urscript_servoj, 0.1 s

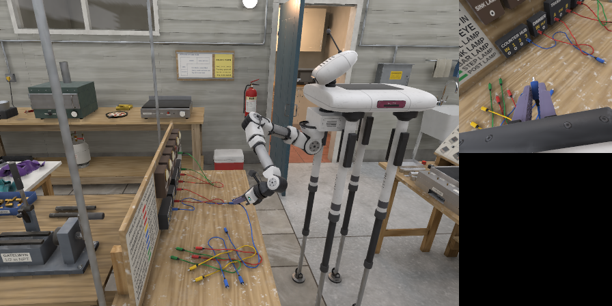R joints -7 114 -114 108 -105 104 146, 664 293 213, 67 -44 -59, -57 -82 -4, 13. Torso joints 676. Base. Camera 806 1383 889, -9 -92 -37, -100 9 1
servoj([-0.1222, 1.9916, -1.9911, 1.8937, -1.8382, 1.8145, 2.5509])
rq_move(226)
set_torso([0.676])
set_base([0.000, 0.000, 0.0000])

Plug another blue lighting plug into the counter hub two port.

servoj([-0.0918, 2.0681, -1.9128, 1.9468, -1.9484, 1.7891, 2.3670])
rq_move(255)
set_torso([0.674])
set_base([0.000, 0.000, -0.0001])
